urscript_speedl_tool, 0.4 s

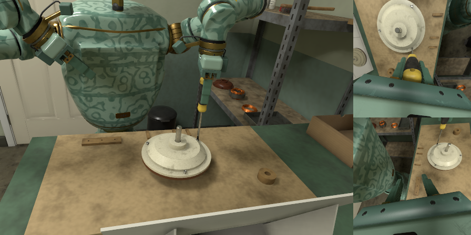R -220 217 611, 58 71 39, 56 0 -83, 50. L 100 260 604, 0 100 0, 0 0 100, 33. Base. Camera 471, 4 48 87, 100 -9 0

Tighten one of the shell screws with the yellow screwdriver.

speedl(in_tool([0.000, 0.000, 0.000, 0.00, 0.00, 0.00]), a=5) # right
rq_move(138) # right
speedl(in_tool([0.003, 0.002, 0.001, 0.00, -0.01, 2.11]), a=5) # left
rq_move(201) # left
set_base([0.000, 0.000, 0.000])
